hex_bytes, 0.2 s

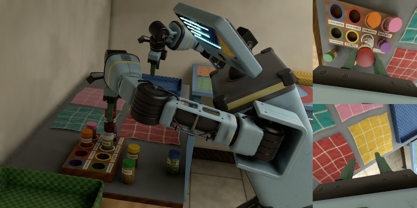R 45 490 1738, 1 94 35, 27 -34 90, 54. L -105 550 1294, -1 100 0, 11 1 99, 41. Base. Camera 720, 4 35 94, 99 -11 0

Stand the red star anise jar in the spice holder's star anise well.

8008008008008008008159A06D3809800800800AAE800800800
